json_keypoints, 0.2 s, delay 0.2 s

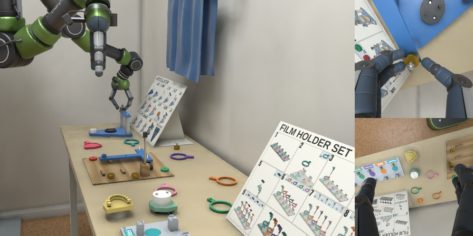R 301 -470 392, 0 1 -100, 14 99 1, 126, tips 0 -75 146, 12 74 147, -12 74 147. L 546 398 118, 4 -2 -100, -87 49 -4, 26, tips 0 21 144, 12 -23 146, -12 -21 146. Base. Camera 149 -1443 481, 34 91 -22, 94 -35 3
{"right": {"points": [301.4, -470.8, 512.4, 290.6, -542.3, 392.0, 311.2, -397.7, 392.8], "thumb": [0.0, -74.9, 145.6], "index": [11.5, 73.7, 146.7], "middle": [-11.5, 73.7, 146.7]}, "left": {"points": [541.3, 400.5, 237.6, 525.9, 409.5, 116.7, 566.3, 387.1, 118.7], "thumb": [0.0, 21.5, 143.9], "index": [11.5, -22.8, 146.0], "middle": [-11.5, -21.0, 145.8]}, "base": [0.0, 0.0, 0.000]}

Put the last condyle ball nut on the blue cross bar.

{"right": {"points": [301.5, -470.7, 512.4, 290.7, -542.2, 392.0, 311.3, -397.6, 392.8], "thumb": [0.0, -74.8, 145.6], "index": [11.5, 73.6, 146.8], "middle": [-11.5, 73.6, 146.8]}, "left": {"points": [534.5, 391.3, 281.9, 513.1, 403.0, 160.8, 565.1, 374.6, 163.4], "thumb": [0.0, 28.8, 145.5], "index": [11.5, -26.8, 146.0], "middle": [-11.5, -27.4, 146.3]}, "base": [0.0, 0.1, 0.000]}
